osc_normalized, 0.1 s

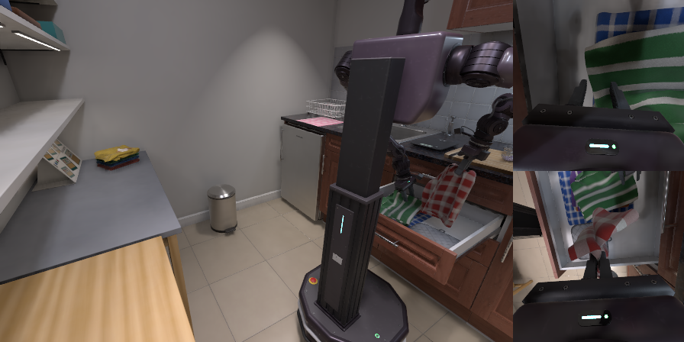R 320 -191 942, -3 22 -98, 99 -13 -6, 5. L 474 27 674, 27 -27 -93, -94 13 -31, 43. Base. Camera -905 -472 1356, 53 76 -39, 82 -58 -2

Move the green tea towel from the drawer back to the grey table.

[0.000, 0.000, 0.000, 0.000, 0.000, 0.000, 1.00, 0.001, -0.002, -0.004, 0.000, 0.000, 0.000, 0.22, 0.000, 0.000, 0.000]
